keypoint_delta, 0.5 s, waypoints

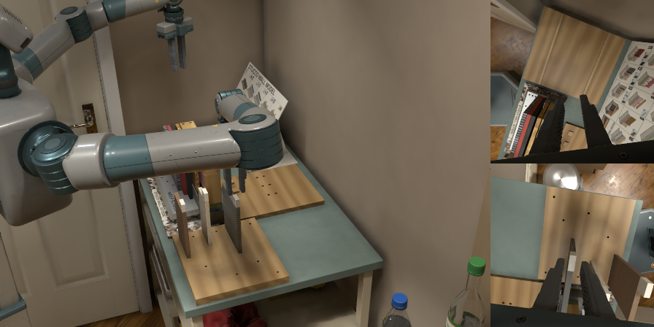R -59 902 1400, 0 100 0, -95 0 -31, 26. L -265 772 2017, 0 100 0, 68 0 74, 26. Base. Camera 1146, -2 51 86, 100 4 0

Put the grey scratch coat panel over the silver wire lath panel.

R499539502501501500501501500 L500500500500500500500500500 B500500500
